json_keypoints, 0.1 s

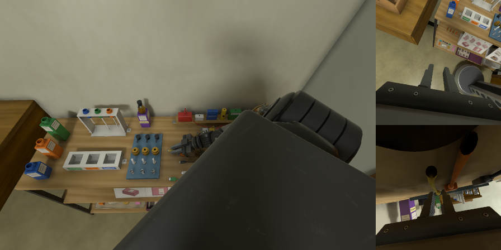R 448 -322 15, 64 59 -50, -68 74 0, 19. L 454 534 357, 40 -30 -87, -60 -80 0, 25. Base. Head -48 53. Camera 99 -55 814, 40 -45 -80, -74 -67 0
{"right": {"points": [371.3, -392.7, 74.6, 460.9, -336.5, 14.7, 434.6, -308.0, 14.6]}, "left": {"points": [406.1, 570.3, 461.5, 440.1, 516.1, 357.5, 467.1, 551.8, 357.4]}, "base": [0.0, 0.0, 0.000], "head": [-0.837, 0.927]}

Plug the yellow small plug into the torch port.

{"right": {"points": [372.1, -391.8, 72.6, 455.3, -328.9, 12.6, 441.8, -314.1, 12.6]}, "left": {"points": [406.6, 570.3, 461.4, 440.5, 516.2, 357.4, 467.5, 551.8, 357.3]}, "base": [0.2, 0.0, 0.000], "head": [-0.836, 0.927]}
